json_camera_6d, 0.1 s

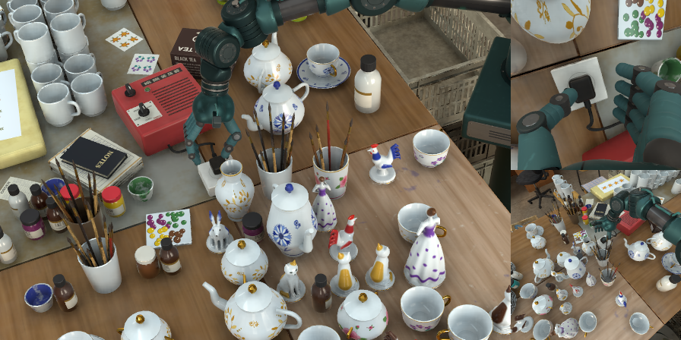R -101 -43 1918, -8 88 47, -99 -1 -15, 48, tips 0 -34 144, 35 31 146, 12 32 146, -12 32 147, -35 32 146. Camera 2201, -8 -68 -72
{"arm": {"position": [-0.101, -0.043, 1.918], "rotation": [0.129, 0.477, -0.869, -0.988, -0.012, -0.153], "gripper": 0.048, "thumb": [0.000, -0.034, 0.144], "index": [0.035, 0.031, 0.146], "middle": [0.012, 0.032, 0.146], "ring": [-0.012, 0.032, 0.147], "little": [-0.035, 0.032, 0.146]}}

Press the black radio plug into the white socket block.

{"arm": {"position": [-0.117, -0.042, 1.920], "rotation": [0.125, 0.485, -0.866, -0.982, -0.063, -0.177], "gripper": 0.047, "thumb": [0.000, -0.034, 0.144], "index": [0.035, 0.031, 0.146], "middle": [0.012, 0.032, 0.146], "ring": [-0.012, 0.032, 0.147], "little": [-0.035, 0.031, 0.146]}}
